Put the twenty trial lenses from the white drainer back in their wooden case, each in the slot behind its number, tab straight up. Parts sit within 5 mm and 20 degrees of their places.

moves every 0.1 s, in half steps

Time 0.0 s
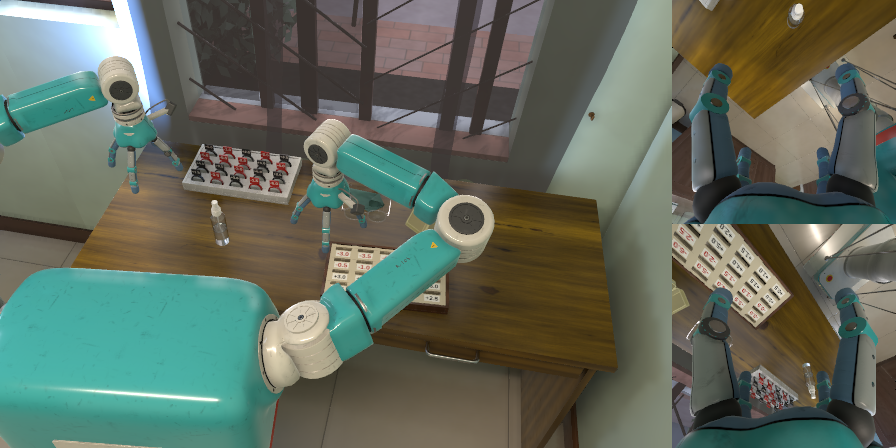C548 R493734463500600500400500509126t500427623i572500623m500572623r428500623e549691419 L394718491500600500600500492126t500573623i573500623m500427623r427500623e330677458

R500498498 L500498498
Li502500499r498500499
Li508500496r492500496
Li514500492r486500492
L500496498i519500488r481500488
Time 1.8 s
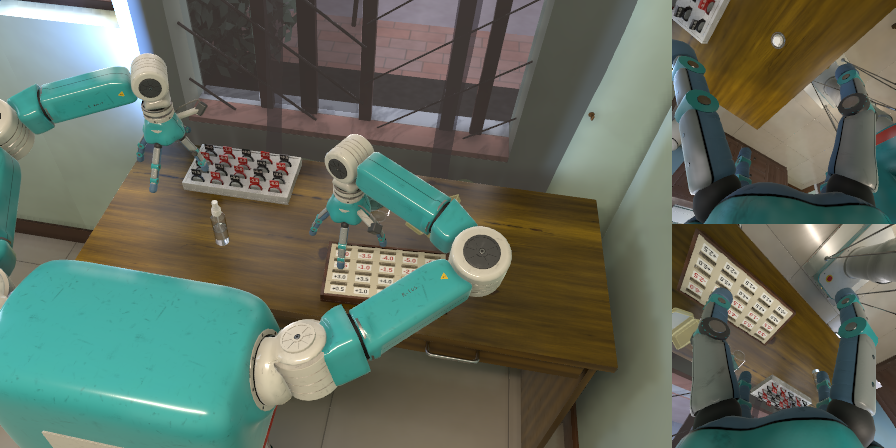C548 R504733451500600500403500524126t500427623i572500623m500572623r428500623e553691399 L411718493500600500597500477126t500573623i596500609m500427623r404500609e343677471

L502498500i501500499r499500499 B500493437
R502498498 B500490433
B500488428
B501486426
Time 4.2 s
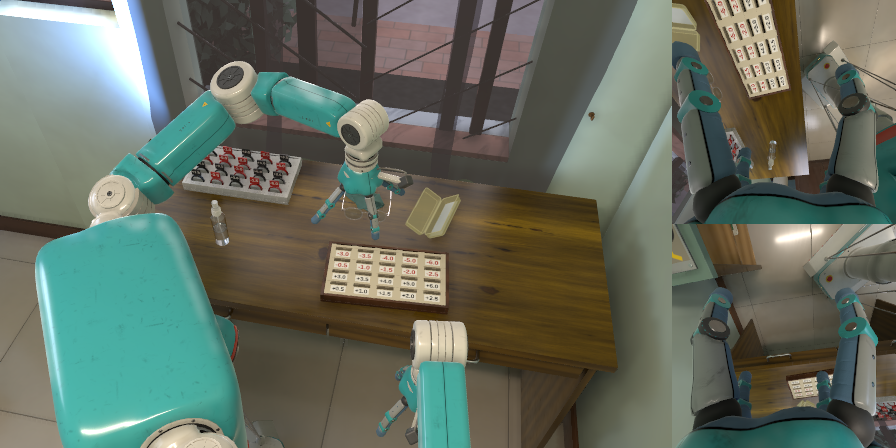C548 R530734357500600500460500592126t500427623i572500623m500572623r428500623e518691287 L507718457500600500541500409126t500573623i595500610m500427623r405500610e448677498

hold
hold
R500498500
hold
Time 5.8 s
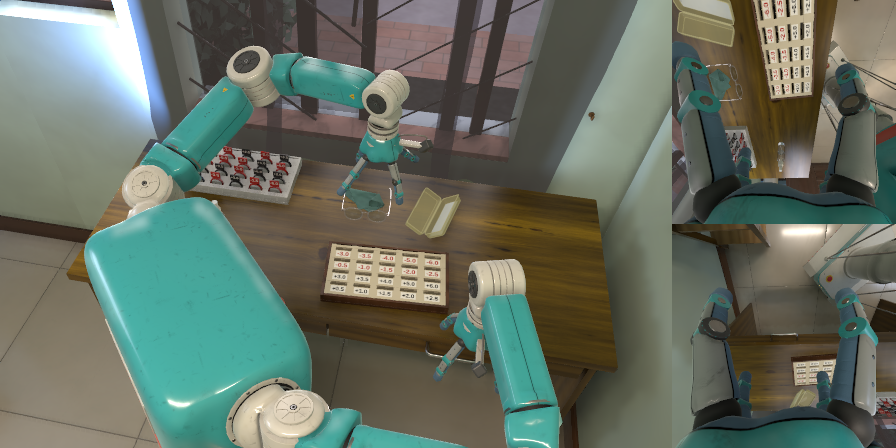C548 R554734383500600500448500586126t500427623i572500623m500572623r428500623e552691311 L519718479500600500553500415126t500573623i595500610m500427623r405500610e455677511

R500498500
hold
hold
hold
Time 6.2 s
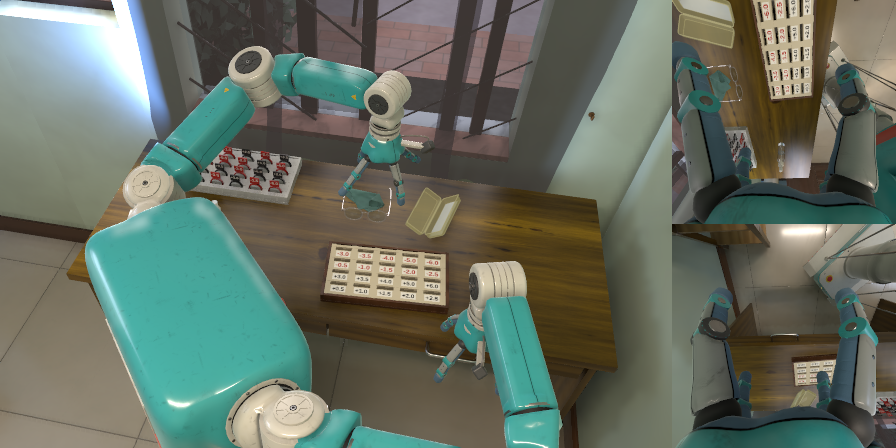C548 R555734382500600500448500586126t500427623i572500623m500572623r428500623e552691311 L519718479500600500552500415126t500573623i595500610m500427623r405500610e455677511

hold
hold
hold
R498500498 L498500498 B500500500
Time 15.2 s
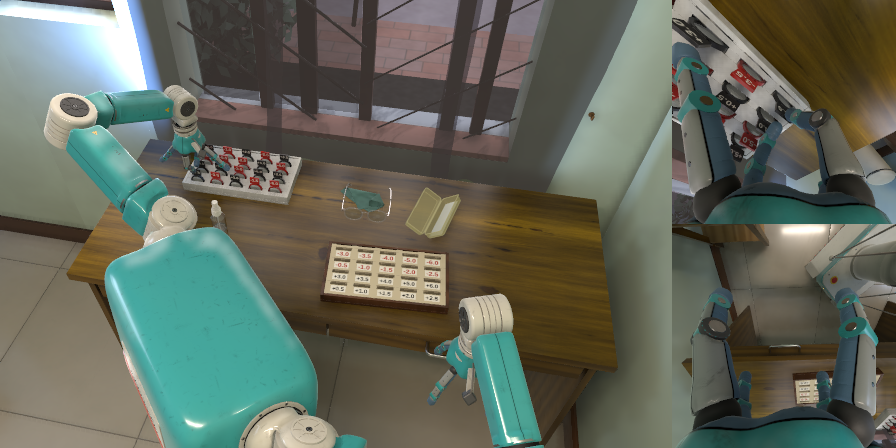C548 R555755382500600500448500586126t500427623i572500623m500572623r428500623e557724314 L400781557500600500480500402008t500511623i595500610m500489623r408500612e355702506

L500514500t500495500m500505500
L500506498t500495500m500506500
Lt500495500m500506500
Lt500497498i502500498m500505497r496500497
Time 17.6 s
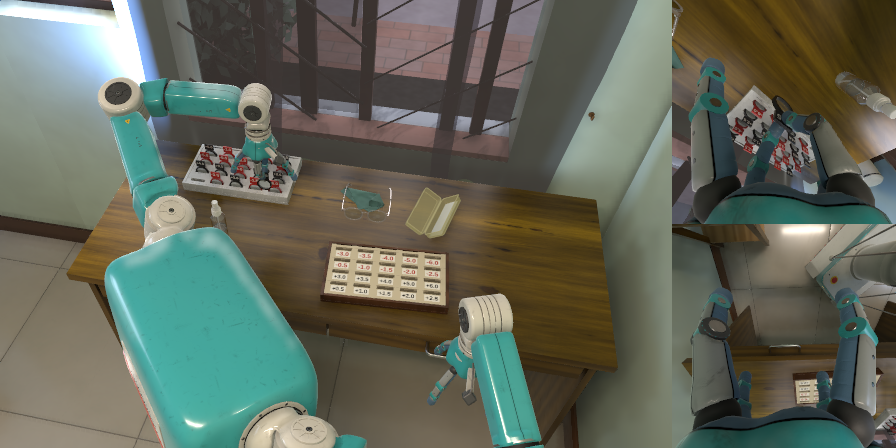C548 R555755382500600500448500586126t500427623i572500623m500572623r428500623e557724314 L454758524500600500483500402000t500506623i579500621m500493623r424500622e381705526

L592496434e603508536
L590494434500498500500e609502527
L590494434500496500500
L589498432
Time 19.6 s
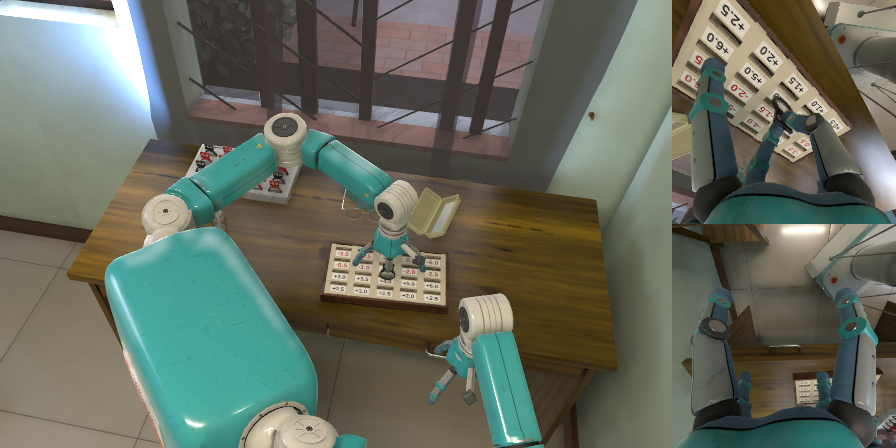C548 R555755382500600500448500586126t500427623i572500623m500572623r428500623e557724314 L527775465500600500488500401000t500506623i579500621m500493623r425500622e469717508

hold
hold
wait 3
L498496498
hold
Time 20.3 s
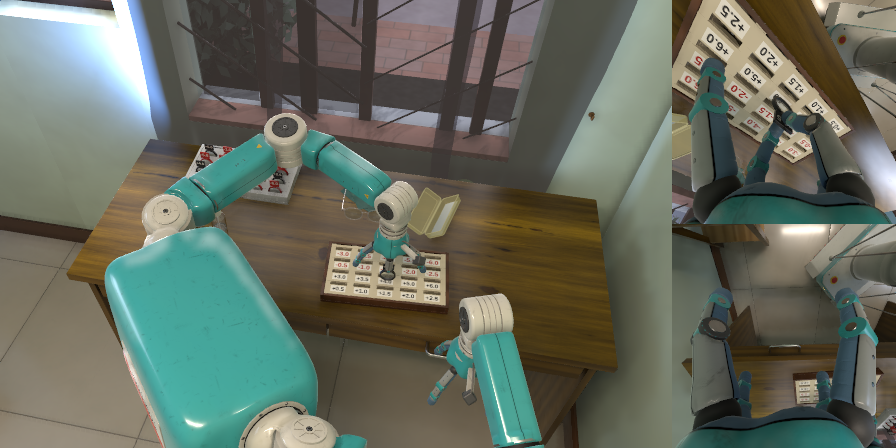C548 R555755382500600500448500586126t500427623i572500623m500572623r428500623e557724314 L527775465500600500488500401000t500506623i579500621m500493623r425500622e469717508

hold
L498496500
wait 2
L497500495
L496502491
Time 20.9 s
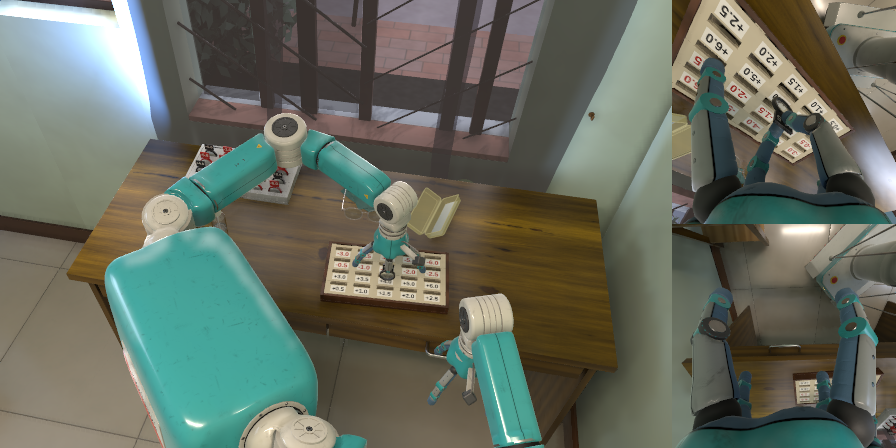C548 R555755382500600500448500586126t500427623i572500623m500572623r428500623e557724314 L527775465500600500488500401000t500506623i579500621m500493623r425500622e469717508

L495504489
L496504491
L497506495
L497508497
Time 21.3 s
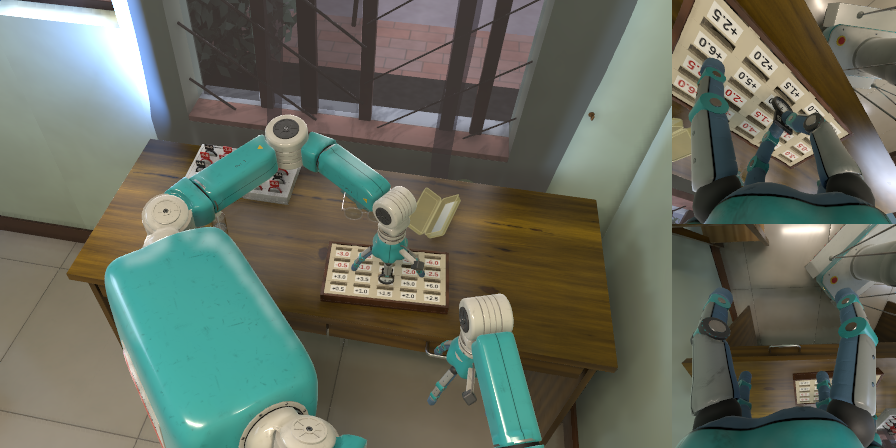C548 R555755382500600500448500586126t500427623i572500623m500572623r428500623e557724314 L526777463500600500488500401000t500506623i579500621m500493623r425500622e469718508

L497508497
L497508497500502500500
L498508498
L498510500
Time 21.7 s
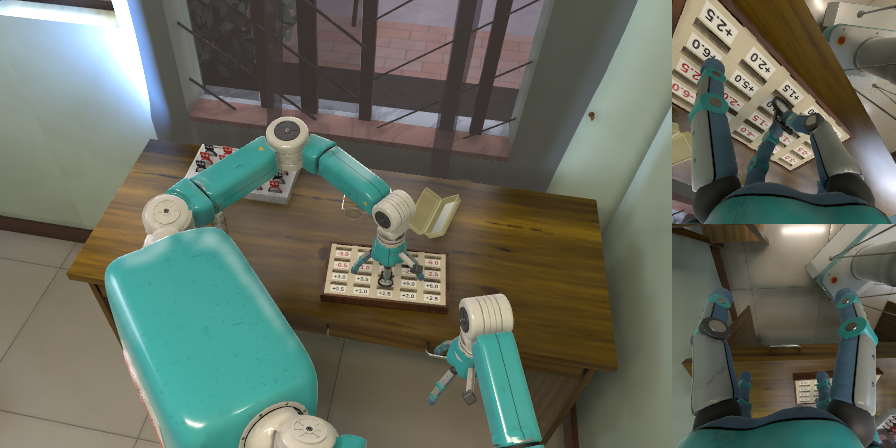C548 R555755382500600500448500586126t500427623i572500623m500572623r428500623e557724314 L526779463500600500487500401000t500506623i579500621m500493623r425500622e469719508

L498510500
L500508498
L500508498
L498508498
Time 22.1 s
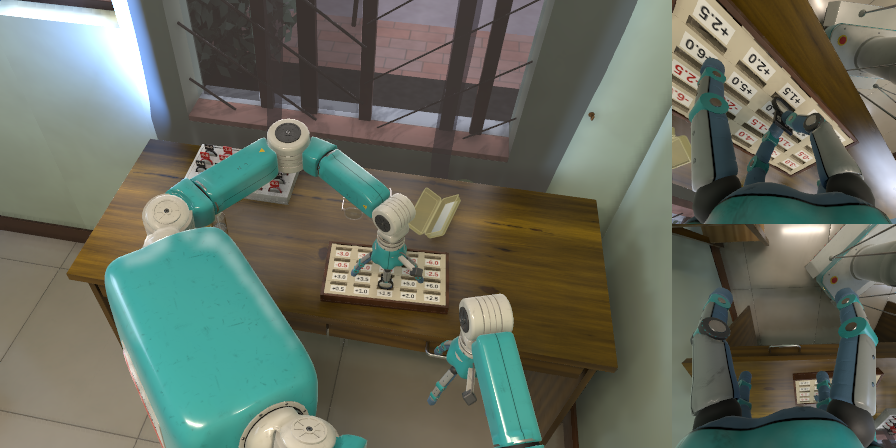C548 R555755382500600500448500586126t500427623i572500623m500572623r428500623e557724314 L526782463500600500487500401000t500506623i579500621m500493623r425500622e470721508

L498508500
L498508498
L498508498
L498506498
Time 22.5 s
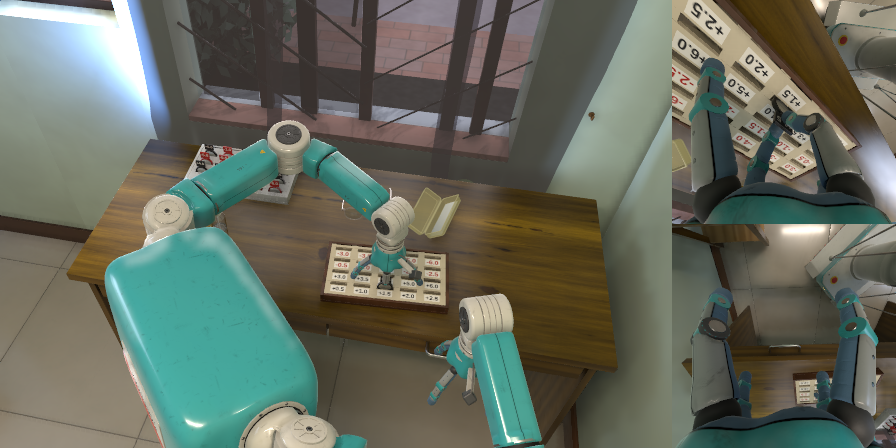C548 R555755382500600500448500586126t500427623i572500623m500572623r428500623e557724314 L526784463500600500487500401000t500506623i579500621m500493623r425500622e470722508

hold
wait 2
Lt500495497m500506497
Lt500499500m500501500
Lt500501500m500499500
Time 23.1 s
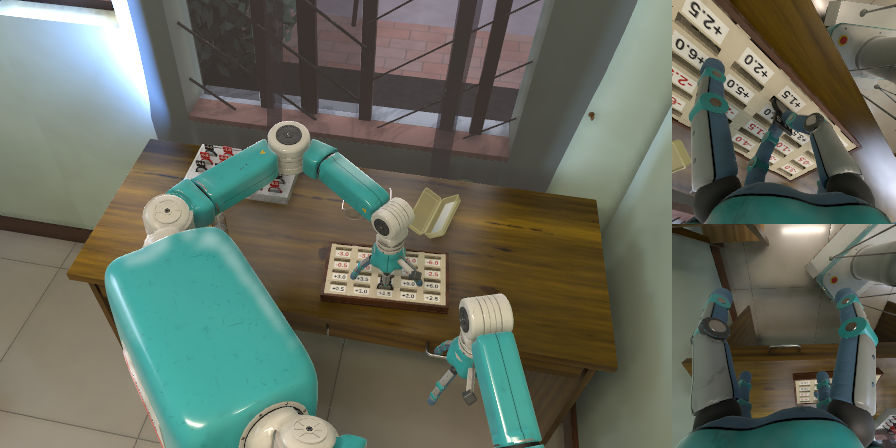C548 R555755382500600500448500586126t500427623i572500623m500572623r428500623e557724314 L526784463500600500487500401000t500506623i579500621m500492624r425500622e470722508

Lt500503500m500498500
Lt500504499m500497499
Lt500506499i504500498m500495499r495500498
Li510500494r488500494
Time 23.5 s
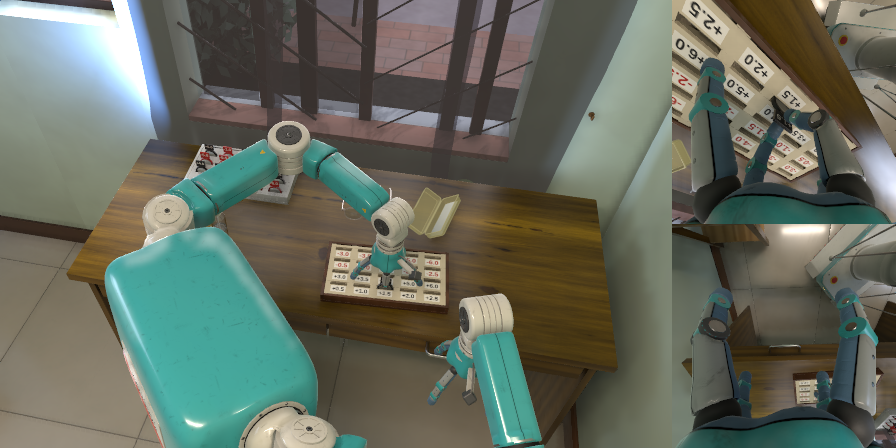C548 R555755382500600500448500586126t500427623i572500623m500572623r428500623e557724314 L526784463500600500487500401008t500511623i580500620m500490623r424500622e470722508

Lm500497500r484500490
L500494500t500503500i507500495m500497500r487500491
L498486500i504500496
L496474501i503500497r495500495
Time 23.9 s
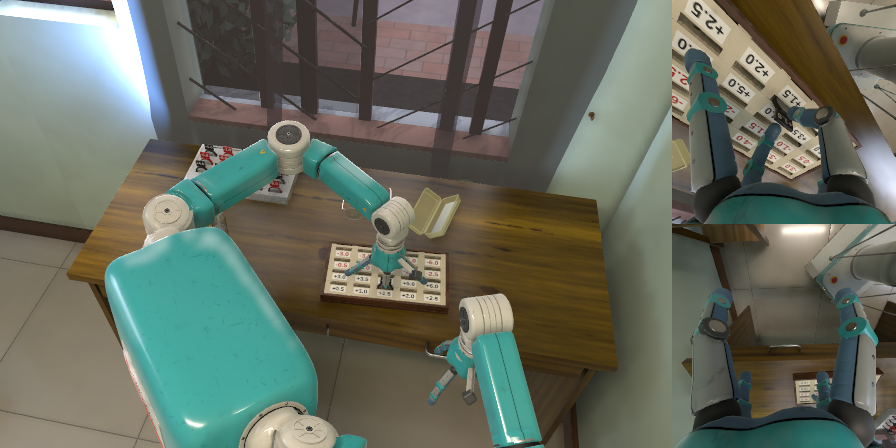C548 R555755382500600500448500586126t500427623i572500623m500572623r428500623e557724314 L526783463500600500487500401016t500515623i589500615m500486623r410500614e470722508

L495460503i504500497r494500495
L486456511i505500496r494500495
L473462525e473474525
L456472539e457476538
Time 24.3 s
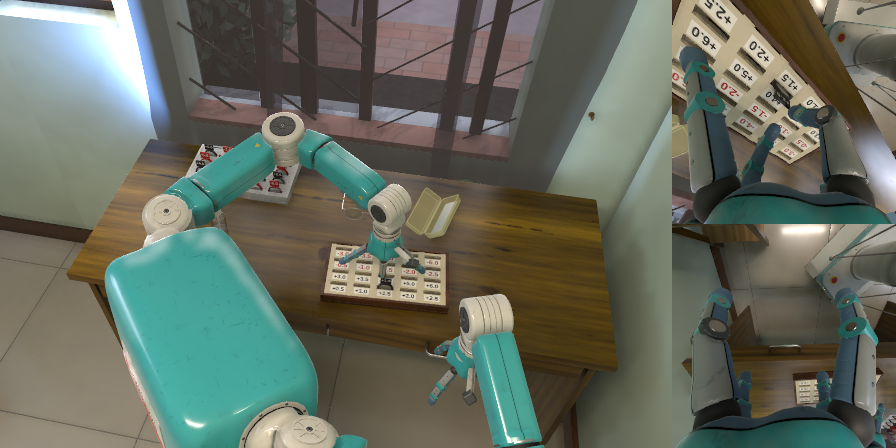C548 R555755382500600500448500586126t500427623i572500623m500572623r428500623e557724314 L523776466500600500487500401017t500515623i591500613m500485623r405500609e466717511

L439480555i503500497r499500499
L427486566
L421490569500502500500i504500497
L418490570
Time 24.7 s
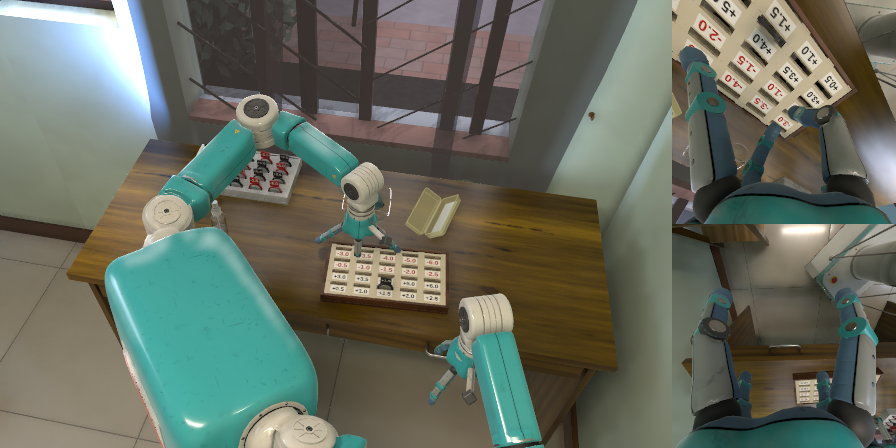C548 R555755382500600500448500586126t500427623i572500623m500572623r428500623e557724314 L510773477501600500487500401017t500515623i591500613m500485623r404500609e450714523

L416490571i503500498
L416490571498502502500i503500497
L416490571i503500497
L415490569500502500500
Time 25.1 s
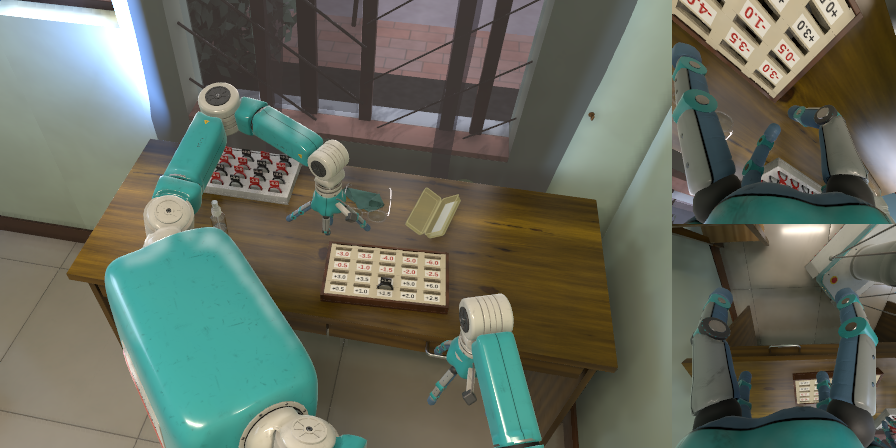C548 R555755382500600500448500586126t500427623i572500623m500572623r428500623e557724314 L490771495500600499485500401017t500515623i594500610m500485623r404500608e427713532

L413490569e385480510
L413490567500502500500
L413492567
L413494567500502502500
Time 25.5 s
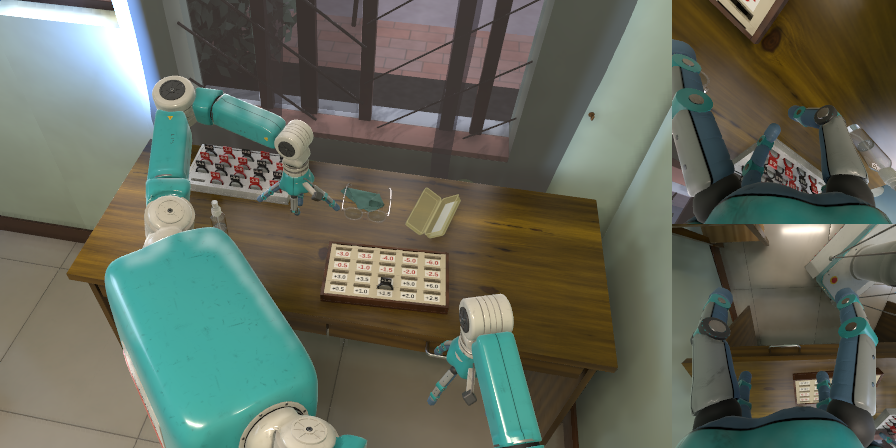C548 R555755382500600500448500586126t500427623i572500623m500572623r428500623e557724314 L471770510501600500484500401017t500515623i596500609m500485623r404500608e402709533

L412496565500502502500
L412498563500502500500
L410498566500502500500
L410500564
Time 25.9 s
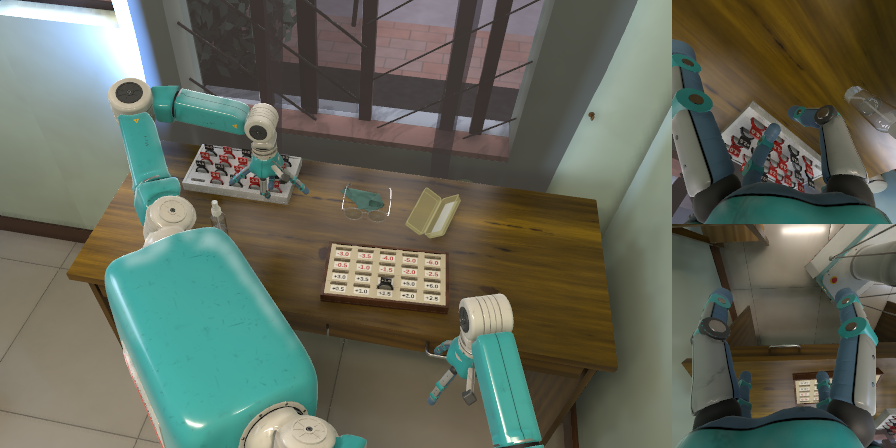C548 R555755382500600500448500586126t500427623i572500623m500572623r428500623e557724314 L452770525501600500482500402017t500515623i596500609m500485623r404500608e380706526

L410500564500502500500
L409500562
L409500562
L413500559500502502500e454494461
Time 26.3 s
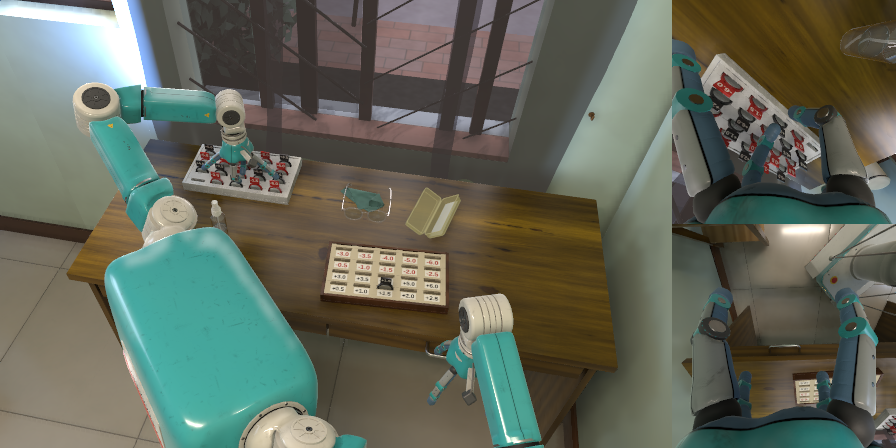C548 R555755382500600500448500586126t500427623i572500623m500572623r428500623e557724314 L432770539501600499481500402017t500515623i596500609m500485623r404500608e365702515

L418500554
L428500545500502500500
L441502536
L457506526
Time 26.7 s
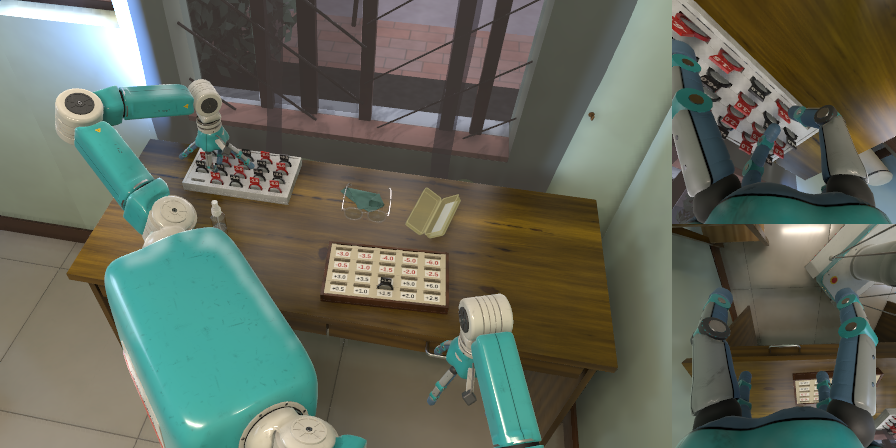C548 R555755382500600500448500586126t500427623i572500623m500572623r428500623e557724314 L416771549500600499480499402017t500515623i596500609m500485623r404500608e358701509

L475512516
L487510507
L494506501
hold
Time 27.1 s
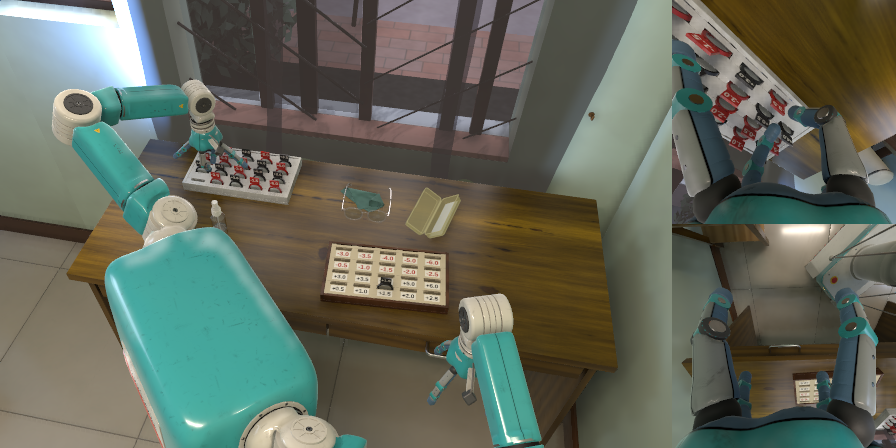C548 R555755382500600500448500586126t500427623i572500623m500572623r428500623e557724314 L413773551500600499480499402017t500515623i596500609m500485623r404500608e358701508

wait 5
L500498500
hold
L500498500
hold
hold
L501504504
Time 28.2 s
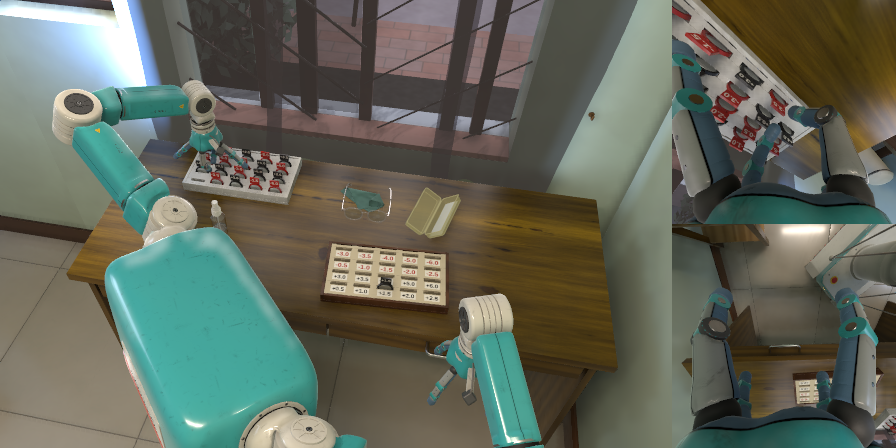C548 R555755382500600500448500586126t500427623i572500623m500572623r428500623e557724314 L413773551500600500480500402017t500515623i596500609m500485623r404500608e358701508

L502510510
L503518514
L503524512t500497500m500504500
L501530506t500496500
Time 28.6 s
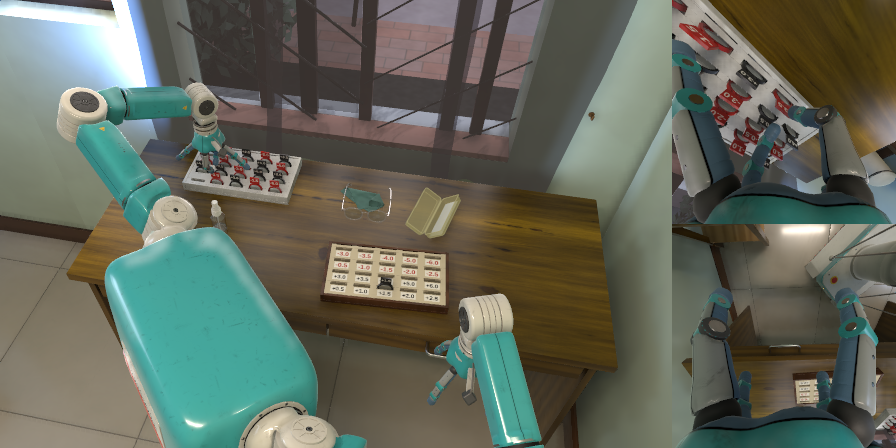C548 R555755382500600500448500586126t500427623i572500623m500572623r428500623e557724314 L414778554500600499480499402016t500515623i596500609m500486623r404500608e360701511

L500532500t500496500m500505500
L498524500t500496500m500505500
L498514500t500496500m500505500
L500506498t500496500m500505500
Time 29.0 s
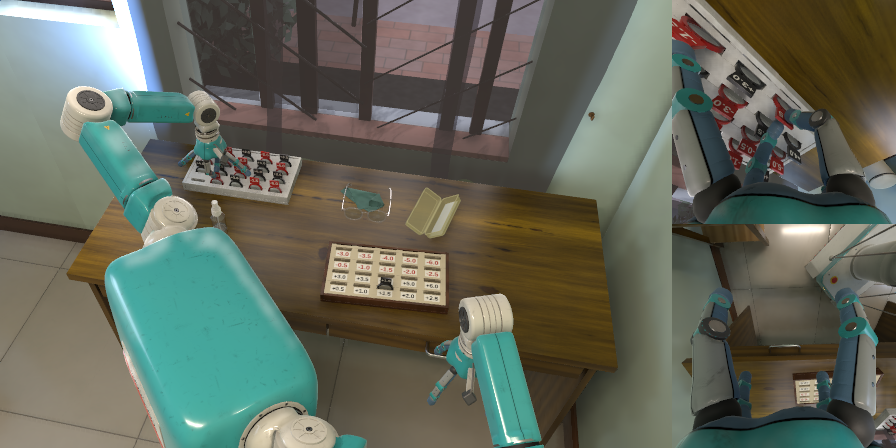C548 R555755382500600500448500586126t500427623i572500623m500572623r428500623e557724314 L414783554500600499480499402006t500510623i596500609m500490623r404500608e362702512

L500500498t500496500m500505500
hold
Lt500498498i499500501m500505496r501500501
Lt500494496i496500503m500510493r504500503
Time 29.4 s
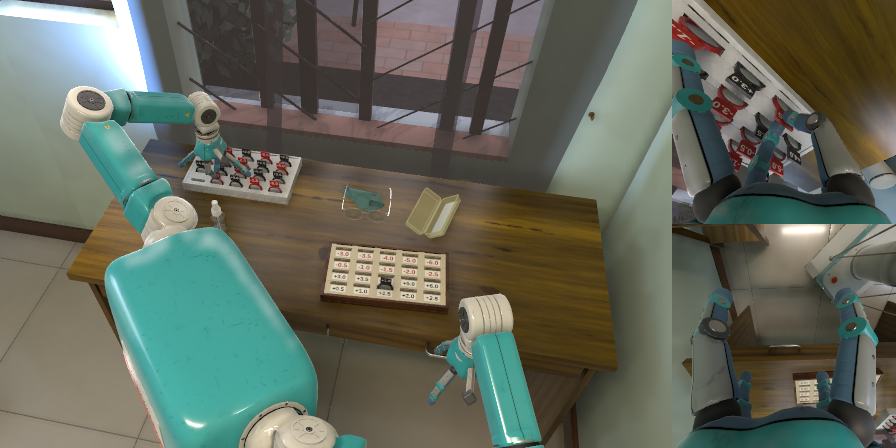C548 R555755382500600500448500586126t500427623i572500623m500572623r428500623e557724314 L414784554500600500480500402001t500508623i596500609m500493624r404500608e362702512

L500490500i495500504m500510493r505500504
L500480500i495500504m500509495r505500504
L500464500i495500504r505500504
L500450498t500493496i495500504r505500504
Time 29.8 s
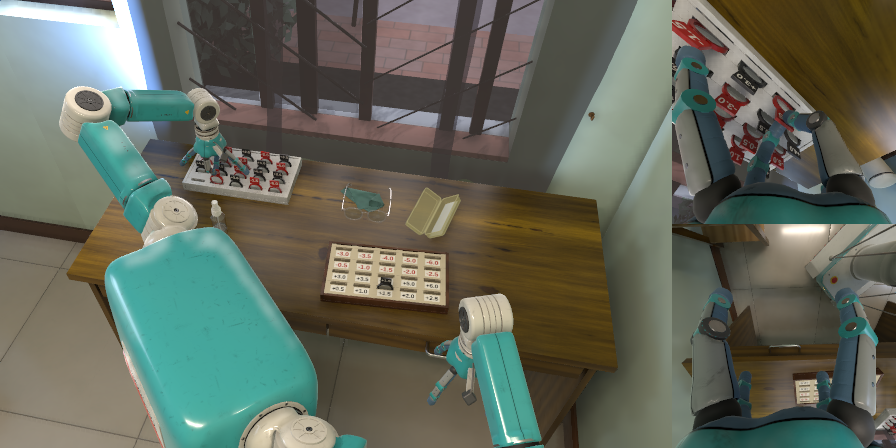C548 R555755382500600500448500586126t500427623i572500623m500572623r428500623e557724314 L414780554500600499480499402000t500507623i590500613m500494623r409500613e361701511

L505438495i494500504r506500504e487500489
L514434491i494500504r506500504e490504492
L527444484t500494497i494500504r506500504
L541458474i494500503r506500503
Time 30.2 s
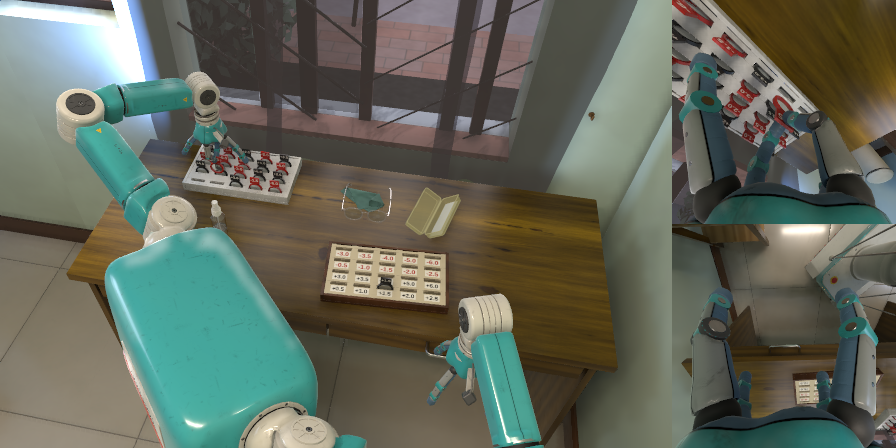C548 R555755382500600500448500586126t500427623i572500623m500572623r428500623e557725314 L417767552500600500480500402000t500507622i584500618m500494623r416500618e359702510

L561472461i494500503r505500503
L576480454500498500500
L585482448i495500502r504500502
L588482445r502500501
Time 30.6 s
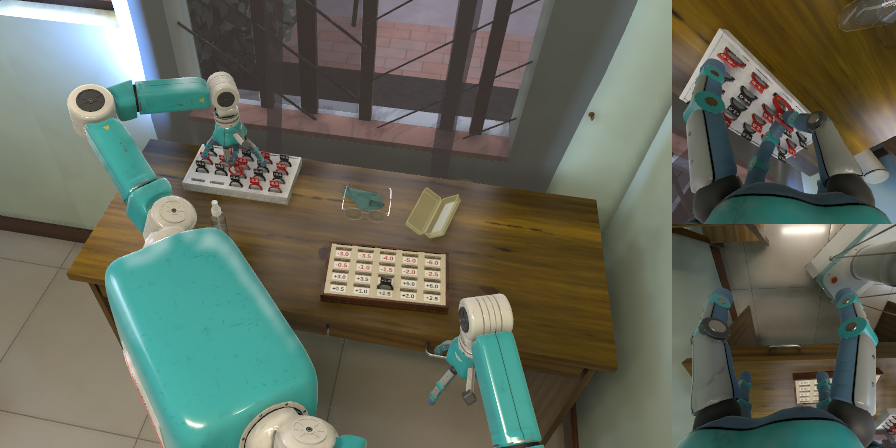C548 R555755382500600500448500586126t500427623i572500623m500572623r428500623e557725314 L430763544500600500481500402000t500507623i578500620m500494623r420500620e366703516

L590482445500498500500
L588480445r501500500
L588482445500498500500
L590486445
